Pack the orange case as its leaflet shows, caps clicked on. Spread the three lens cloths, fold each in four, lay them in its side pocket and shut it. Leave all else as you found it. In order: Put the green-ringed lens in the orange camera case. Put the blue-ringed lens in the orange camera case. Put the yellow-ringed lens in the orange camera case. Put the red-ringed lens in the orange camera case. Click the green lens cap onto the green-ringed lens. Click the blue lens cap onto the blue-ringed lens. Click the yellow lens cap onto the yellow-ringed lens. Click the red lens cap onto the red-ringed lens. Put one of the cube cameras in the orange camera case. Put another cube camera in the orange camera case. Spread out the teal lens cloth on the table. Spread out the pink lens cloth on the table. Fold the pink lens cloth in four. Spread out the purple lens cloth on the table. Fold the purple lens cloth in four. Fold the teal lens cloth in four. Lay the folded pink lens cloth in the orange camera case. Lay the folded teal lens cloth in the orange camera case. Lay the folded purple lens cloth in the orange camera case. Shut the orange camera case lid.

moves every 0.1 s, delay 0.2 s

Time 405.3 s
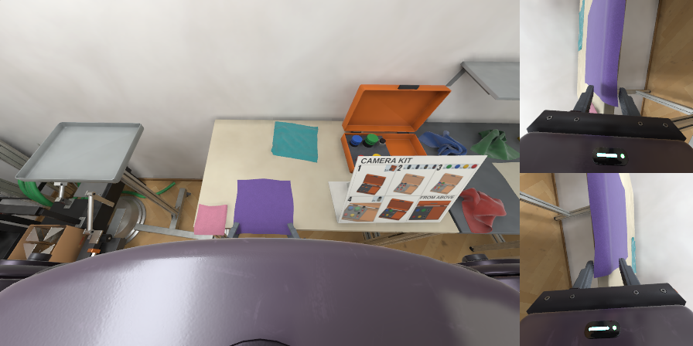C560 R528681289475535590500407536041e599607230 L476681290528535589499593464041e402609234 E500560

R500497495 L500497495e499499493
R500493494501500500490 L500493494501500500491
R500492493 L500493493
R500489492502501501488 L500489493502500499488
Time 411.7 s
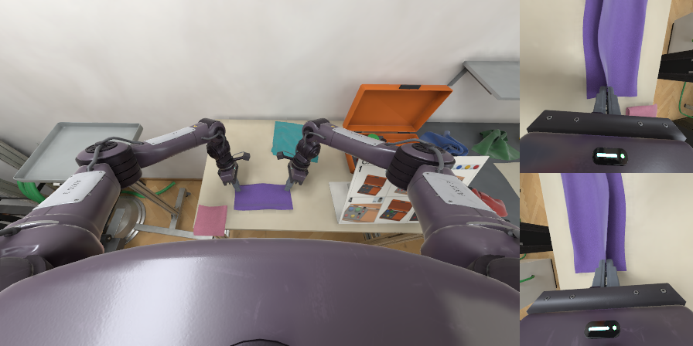C561 R528675329472590465502537593002e582578298 L476675329526590464498464407002e419578300 E500560

Le508500503
hold
L500500498
hold
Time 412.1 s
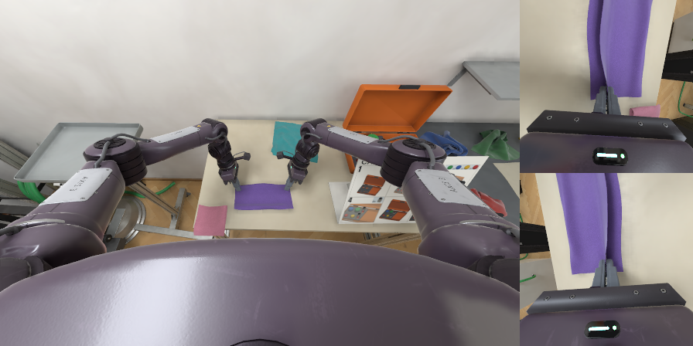C561 R528676330472589464502538593002e581577299 L476676329526590464499463407002e421578301 E500560

hold
hold
R500499497
L500499497
hold
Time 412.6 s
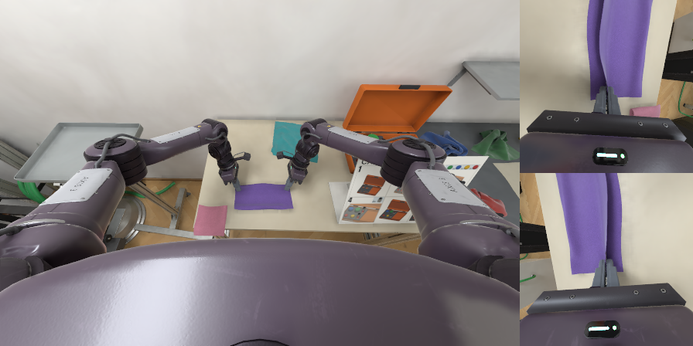C561 R528676330472589464502538593002e581577299 L476676329526590464499463407002e421578301 E500560

hold
R500498498500500500510 L499497499499500499510
R500496498500499499518 L499496499499499499518e502495503
R500495499e496495504 L500495499
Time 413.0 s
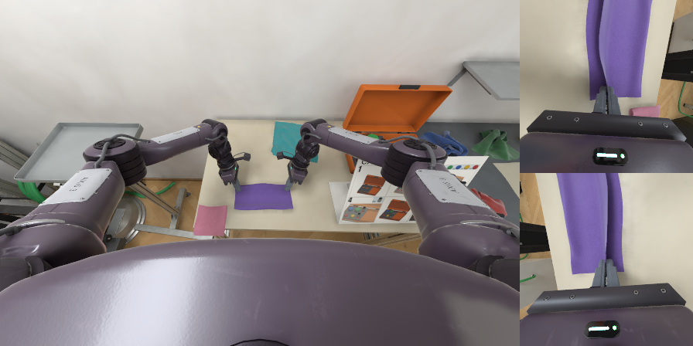C561 R528676330472589464502538593002e581577299 L476676329526589463498463407002e420578301 E500560

R499496500501500500520e498495504 L500495500500500500520
R500495503502500500500 L500495502502500500500
R501494504504500500500 L500494505504500500500
R500491508508500500500 L500492507508500500500
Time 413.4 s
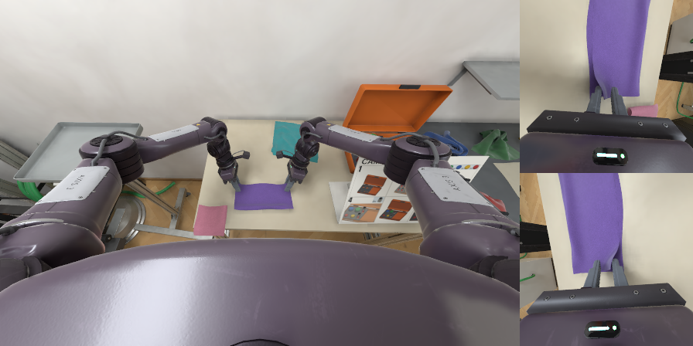C561 R528674331473590465501536593022e582575300 L476674330527590465499463407022e419576301 E500560

R500489510511500500500 L500489509512500500500
R500485510514500500500 L500485511514500500500
R500483509517500500500 L499483510516500500500
R500481506518500500500 L500480506518500499500
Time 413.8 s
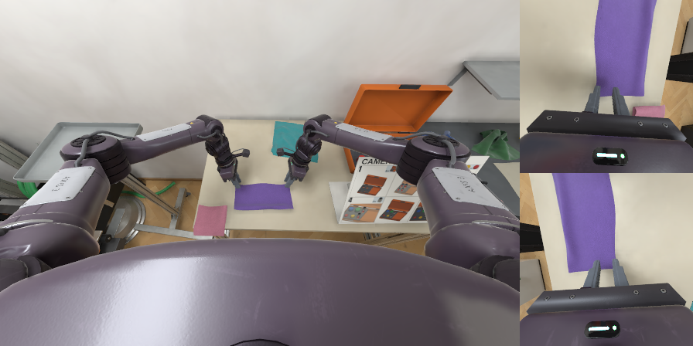C561 R528669335473594480501521598022e590573297 L476669334526594479499479402022e411574299 E500560

R500480502516500500540 L500479502517500499533
R499486499510502499540 L498486498511500500500
R497495497503505497540 L496493495505500499500
R495500495499508495540 L492495490503500498500
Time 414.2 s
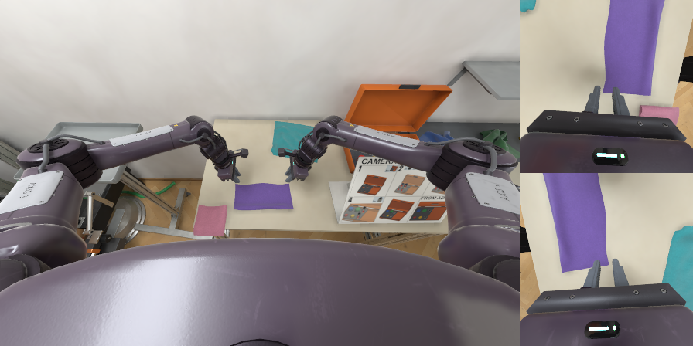C560 R528662337474597502502498600022e600570292 L475662337527596502499502400022e400571294 E500560

R493500493497512494540 L488493485504500498500
R492499491497514492540 L487491481504500498500
R493499489498514491533 L487490479504500497500
R493499489498514492500 L488492479505500497500
